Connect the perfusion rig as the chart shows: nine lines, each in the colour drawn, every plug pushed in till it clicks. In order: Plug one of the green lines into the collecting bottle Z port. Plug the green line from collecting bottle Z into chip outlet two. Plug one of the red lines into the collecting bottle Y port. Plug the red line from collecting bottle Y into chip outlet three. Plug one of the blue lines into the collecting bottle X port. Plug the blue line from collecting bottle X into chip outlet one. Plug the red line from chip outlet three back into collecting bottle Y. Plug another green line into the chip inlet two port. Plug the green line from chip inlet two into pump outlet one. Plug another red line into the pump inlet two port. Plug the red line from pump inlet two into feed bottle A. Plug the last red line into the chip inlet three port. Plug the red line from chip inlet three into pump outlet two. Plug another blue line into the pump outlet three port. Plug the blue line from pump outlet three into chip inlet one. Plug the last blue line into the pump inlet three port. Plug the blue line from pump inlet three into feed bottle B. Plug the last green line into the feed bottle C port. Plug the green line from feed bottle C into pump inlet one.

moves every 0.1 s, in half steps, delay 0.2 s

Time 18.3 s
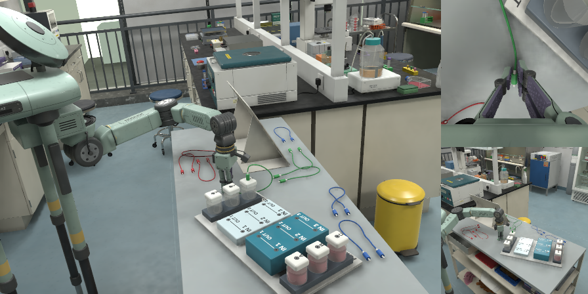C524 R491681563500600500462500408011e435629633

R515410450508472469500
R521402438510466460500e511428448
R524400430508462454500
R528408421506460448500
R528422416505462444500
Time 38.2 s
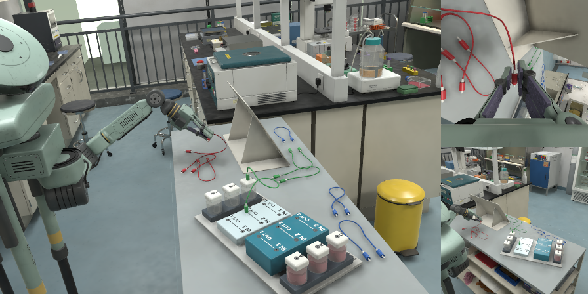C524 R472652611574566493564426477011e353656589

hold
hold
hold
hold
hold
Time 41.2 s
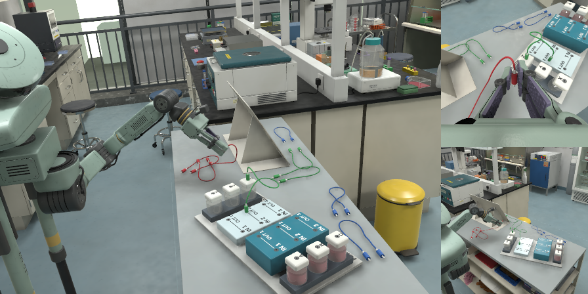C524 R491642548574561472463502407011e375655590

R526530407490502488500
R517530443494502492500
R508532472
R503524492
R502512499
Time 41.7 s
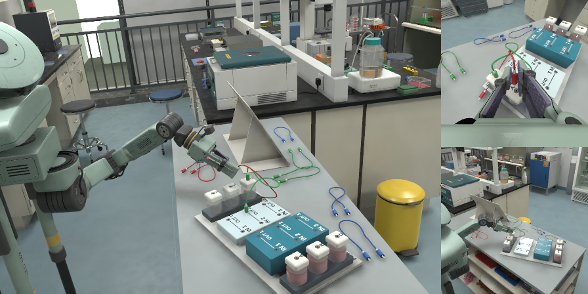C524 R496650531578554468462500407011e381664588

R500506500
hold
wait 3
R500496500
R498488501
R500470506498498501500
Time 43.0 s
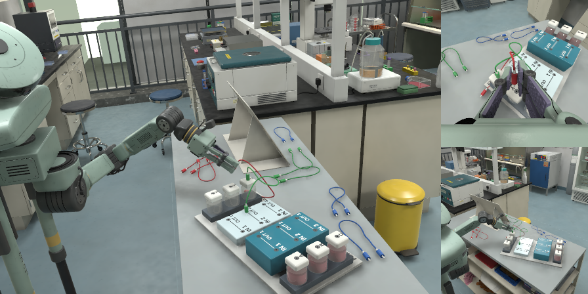C524 R496638538575562475476491403011e384649590

R491426582489444536500
R491428582490440532500
R491430582492438528500
R492438577498440523500
R495476556505450512500
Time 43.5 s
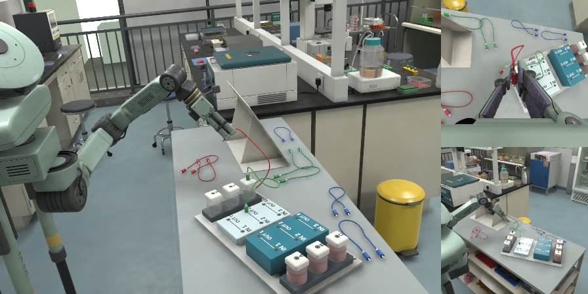C524 R493619560558582501531480407011e388618587

R497518534511460501500
R501568507519476492500
R504594480525488484500e477536517
R504596449528494481500
R506582424527496479500
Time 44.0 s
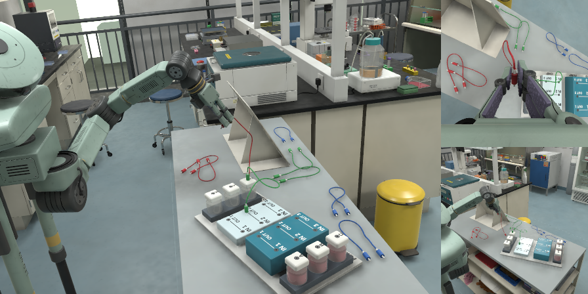C524 R493627566554579528558489419011e385613586

R508562404526496481500
R510548394524496482500
R511544396523496483500
R508542414520496486500
R504540446511498491500
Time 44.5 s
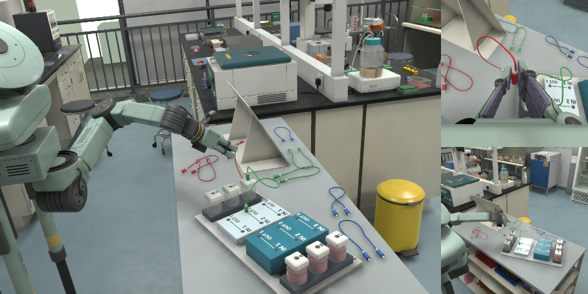C524 R495642544565561546560497420011e397610582

R502534475505500496500
R501524492
R500512497
R500506500
hold
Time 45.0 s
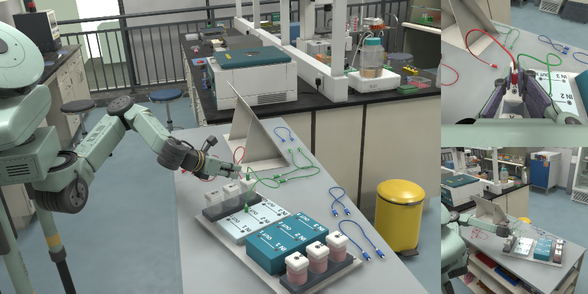C524 R496651534567553551561500421011e406610579

hold
hold
hold
hold
hold
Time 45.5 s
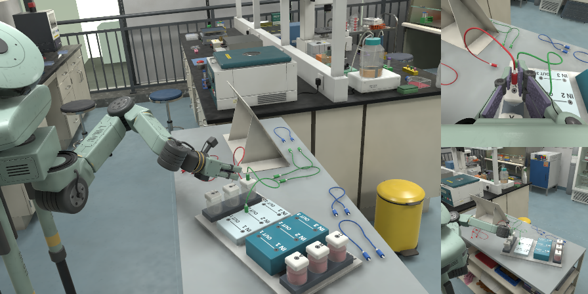C524 R496651534567554551561500421011e406610579

hold
hold
hold
hold
hold
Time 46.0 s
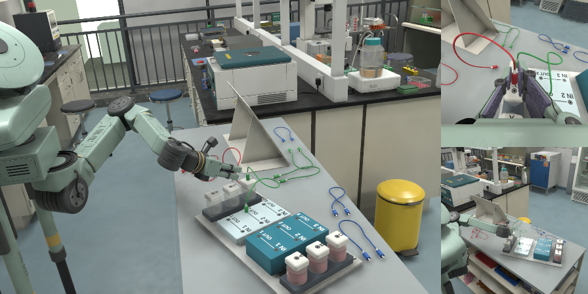C524 R496651534567554551561500421011e406610579

R500500500502498499500
hold
R500500500500500500500
hold
hold
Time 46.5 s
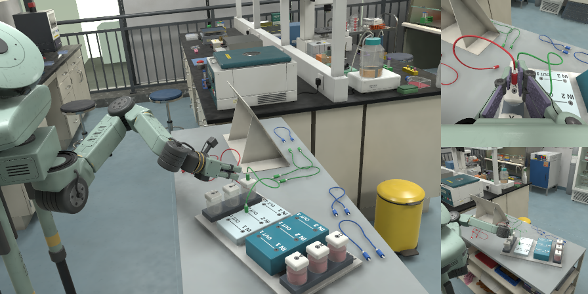C524 R496651534567553552561500421011e407610578

hold
hold
hold
hold
hold
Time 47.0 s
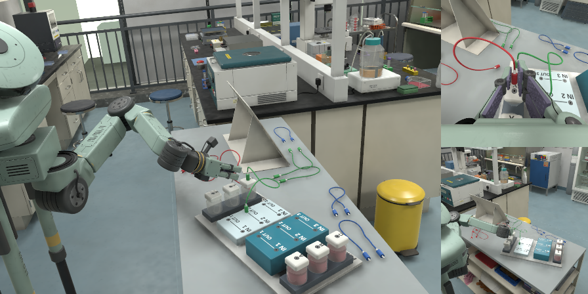C524 R496651534567553552561500421011e407610579

hold
hold
hold
hold
hold
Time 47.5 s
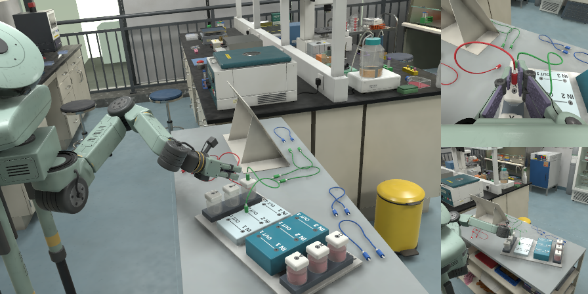C524 R496651534567553552561500421011e407610579

hold
hold
hold
hold
R496510495
R492518494502500499500
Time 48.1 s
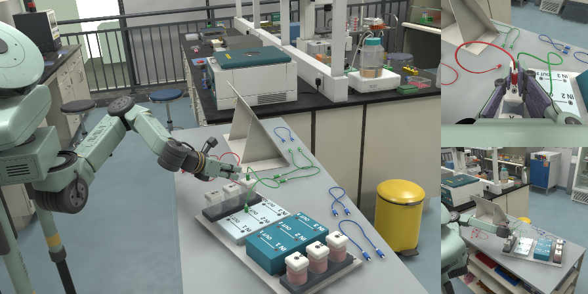C524 R496651534567553552561500421011e407610579

R495518494
R497512497
R499510498
R497508497
R493506495
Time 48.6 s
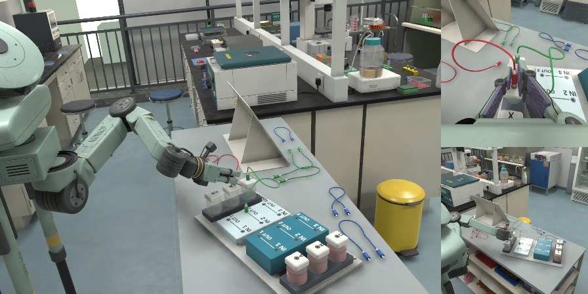C524 R495655533568552552561500421011e408612578

R491502492500500503500
R488500492495500510500
R488502492489502515500
R493502495481500524500
R495502497476500534500
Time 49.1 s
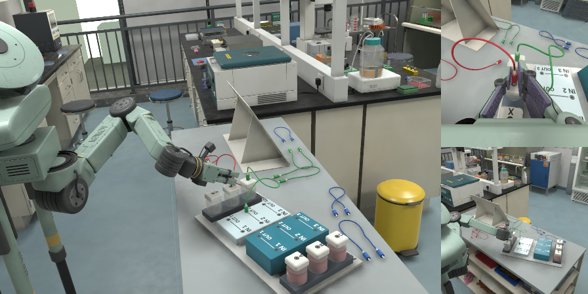C524 R493654532564558549561500421012e407612579

R497502497473500536500
R500502500475500532500
R500502500484502521500
R499502498492502509500
hold
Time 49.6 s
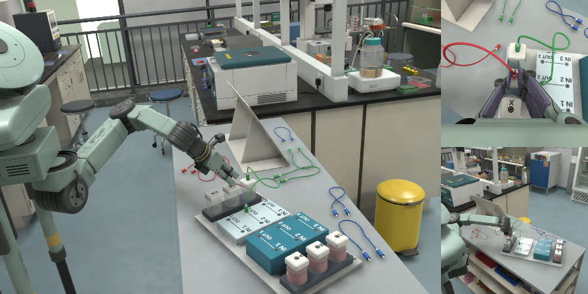C524 R493654532548580537561500421011e408614579

hold
hold
hold
hold
hold
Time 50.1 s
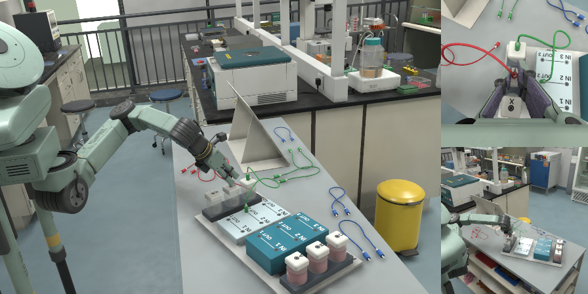C524 R493654532547581536561500421011e408614580

hold
hold
hold
hold
hold
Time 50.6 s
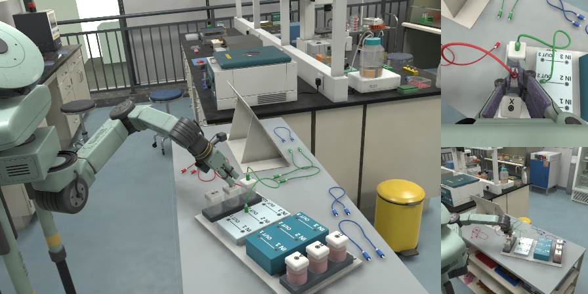C524 R493654532547581536561500421011e408614580

R499502498500500500494
R499502498500500500494
R499502498500500503494
hold
hold
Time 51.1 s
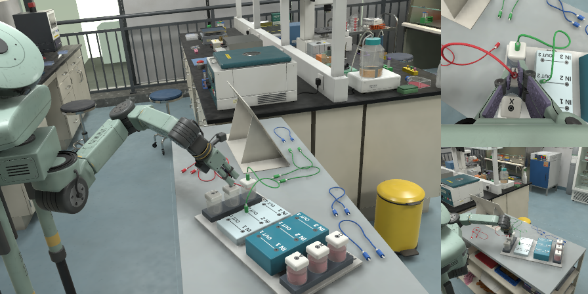C524 R493654532547581536561500421011e408614580

R500508500
R500516500
R500524500
R501528502
R501528502
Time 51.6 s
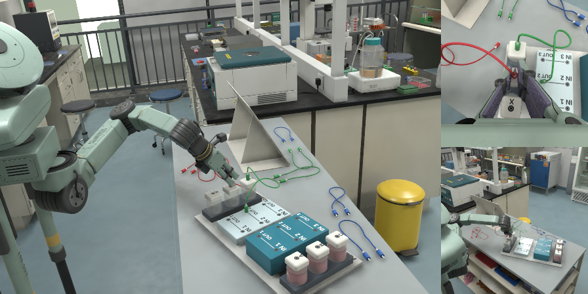C524 R493656532547580536561500421011e408615580

hold
hold
hold
hold
hold
hold
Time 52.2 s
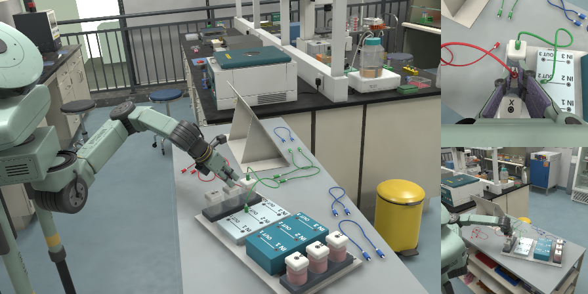C524 R493656532548580536561500421011e408615580

hold
hold
hold
R501510502
R500502500500500503513
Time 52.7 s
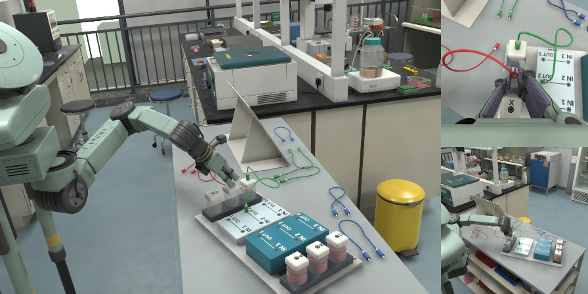C524 R493656532548580536561500421011e408615580

hold
R500500500
hold
hold
R499496498
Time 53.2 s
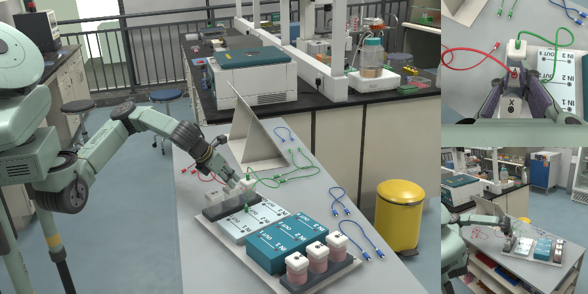C524 R493656532547581536561500421024e408615580

R493488495
R485470489
R477450483
R473428478501508504500
R475412480505516512500
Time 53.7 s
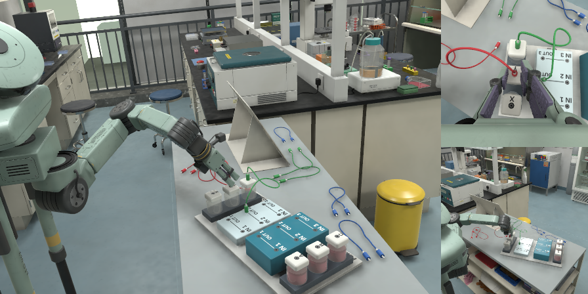C524 R490650530547581536561500421024e407612579

R483410486508534522500
R491418492512550529500
R497426500514560532500
R501434504514566532500
R508452519516568531500e513502494
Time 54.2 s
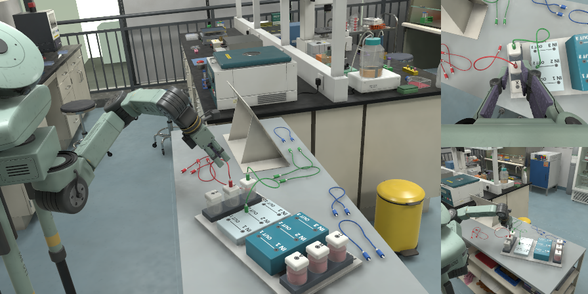C524 R486627526541587528528517405024e406603575

R516470534518570527500e513512500
R520488546519574523500e508520506
R524496553521574522500e499516508
R524500556520572520500e488496505
R525502557518574519500e490496503
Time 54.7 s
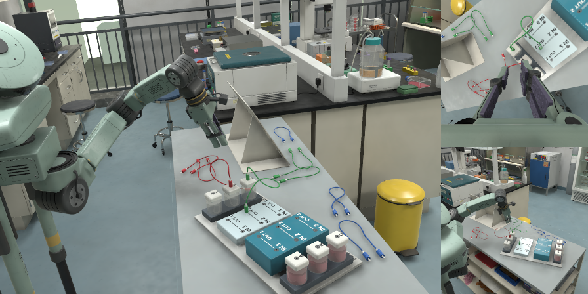C524 R489620534534592518466530411024e408605576

R525500557517576517500
R524502556517576517500
R524502556516576515500
R524502556514576514500
R522510550515574511500e500494497
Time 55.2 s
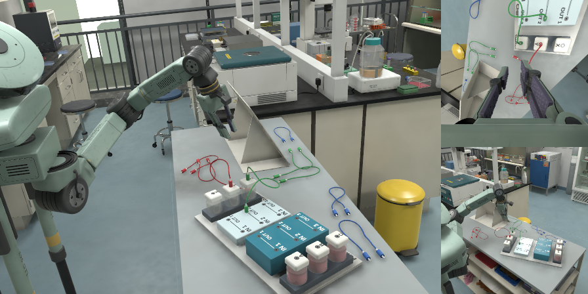C524 R497620551527596510410529467024e409607576

R519524544515576511500e497496500
R513548531518578511500e502524509
R507578515518578511500e499540517
R504596505519578510500e484530519
R500602503518578509500e483532520
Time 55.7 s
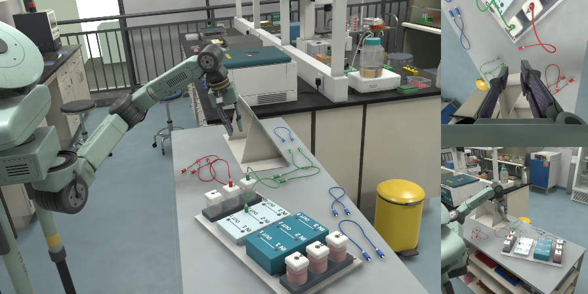C524 R501630560522597506409518537024e409611578

R497602500516576510500
R498606501515576511500
R503608500512568511500
R504602502509556508500
R507588502505536503500
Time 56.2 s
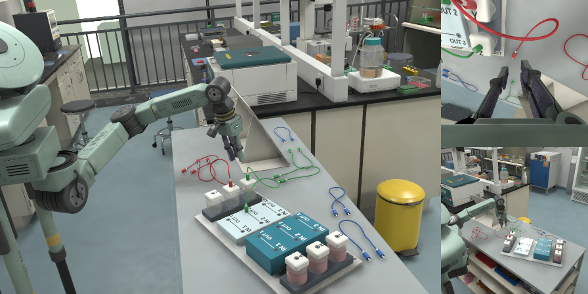C524 R501658561517598506453502588024e407623582

R507572502501516502500
R505544503501504502500
R503520503
hold
R500502500
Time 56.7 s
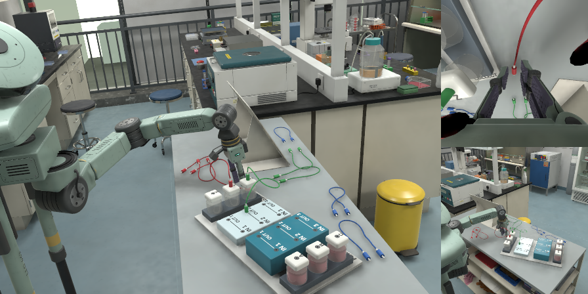C524 R502674561516599506469499595024e408631583

hold
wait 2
R502508499500502500500
R502516499
R504526499
R504528502
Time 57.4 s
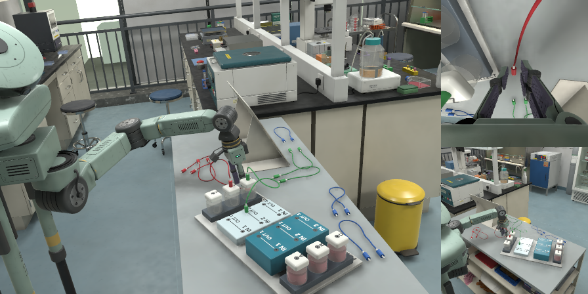C524 R503676561516599506470499595024e408632583

R504524502
R503516500
R502508499
hold
hold
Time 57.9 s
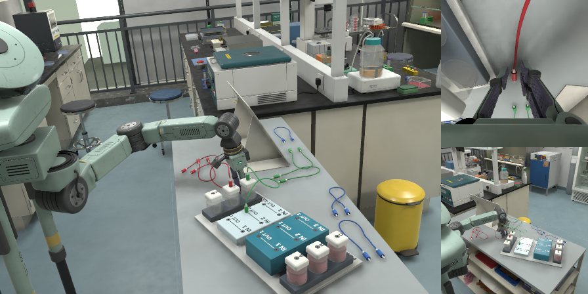C524 R504682561516599506470499595024e408634583

R500500500499500498485
hold
hold
hold
hold
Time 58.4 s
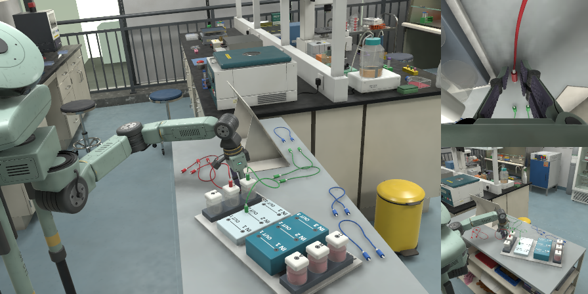C524 R504682561517598506470499595013e408635584

hold
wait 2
R500494500
R498486501
R501470504500496500500
R502454509500486500500
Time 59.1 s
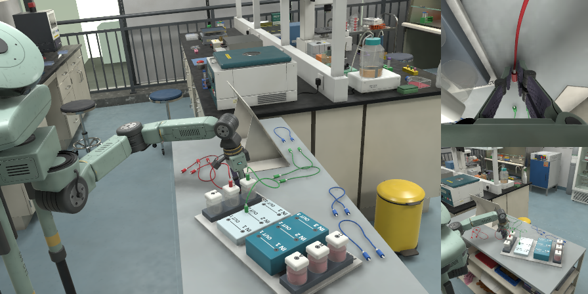C524 R504680561517598506470499595011e408634584

R505440522500468497500
R507432536499448496500
R509430548496434495500
R511428553496426493500
R513428555497422490500e512466487
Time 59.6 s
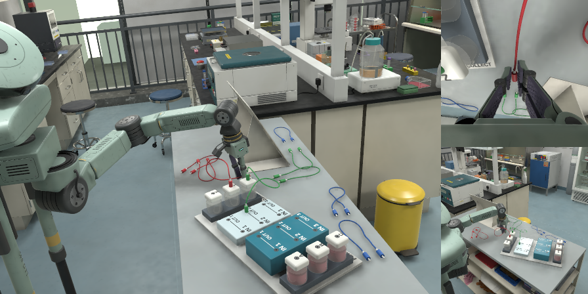C524 R505665569516598510438502579011e409625582

R511428553497422487500
R510432546495424488500
R508430538494424487500
R504430517490422485500
R500432497487424485500
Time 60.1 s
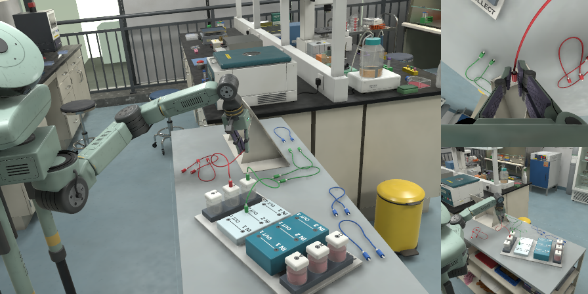C524 R508646582516597517403513518011e413615577

R496432483484424485500
R495434475483424483500
R497440471483426483500
R499444464481424484500
R505460454484424485500
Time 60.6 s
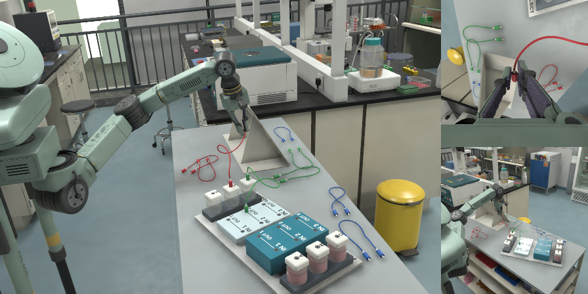C524 R507629579519597515414523455011e414606573

R512476443487424485500
R516488436488424486500
R518492432488422486500
R518494432489424483500e522492479
R517496430490424482500
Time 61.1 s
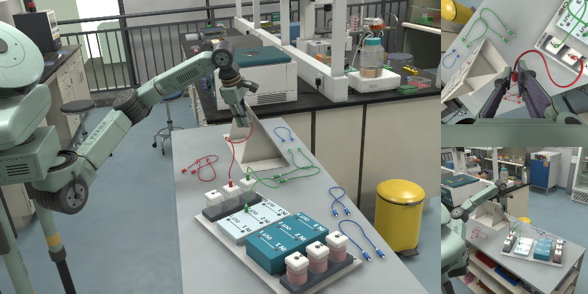C524 R510621564521596517467523408011e417600568

R517508433493426480500
R518524435497426479500
R516548439505430475500
R518568440514430473500
R516578442518434469500
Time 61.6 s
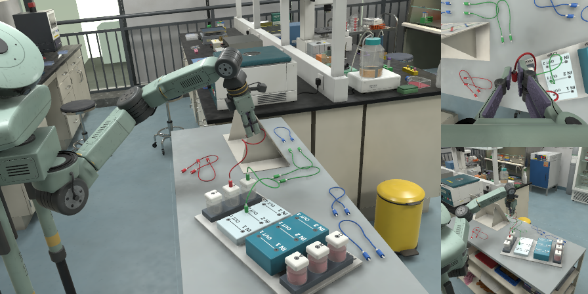C524 R515626545524592530544518412011e422598563

R516582442517438464500
R515584443517440462500e553522463
R514582451516448463500
R512584461511462470500
R506580476507476478500
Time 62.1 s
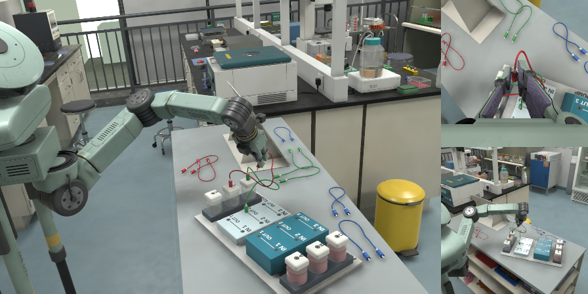C524 R519648530526577559587507452011e435602553

R502566490504488489500
R500550497
R502530499
R499514498
R499504498
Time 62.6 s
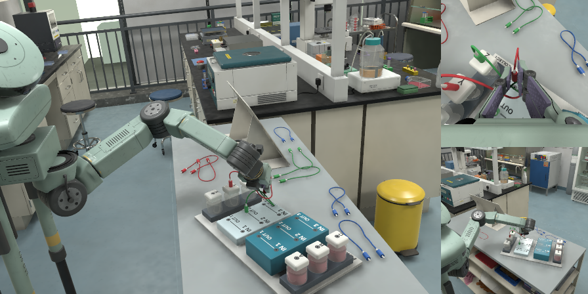C524 R520663527527571565593500462011e440609551

hold
hold
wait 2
R496512493509500495500
R493522485516500494500
R494520487512500495500
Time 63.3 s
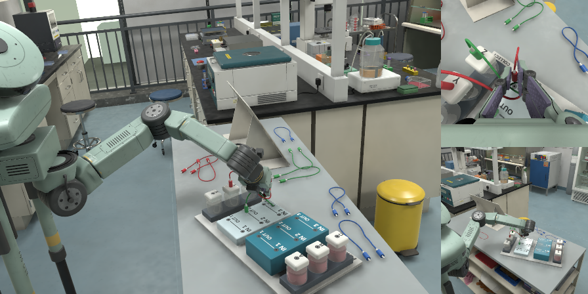C524 R519665526527570566593500462011e441610550

R498514494
R499510498
R500510497
R498510494
R495508491
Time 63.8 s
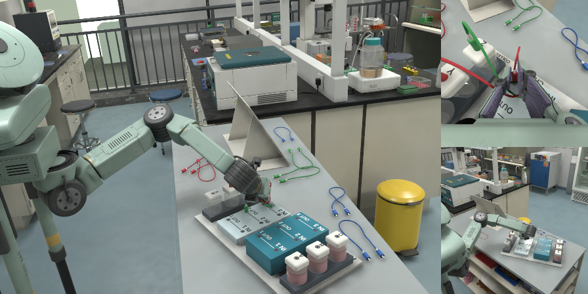C524 R519668525529565570593499462011e442611549

R497506490494500505500
R497506490487500506500
R499506493477500509500
R499506496468502514500
R500506500465502517500
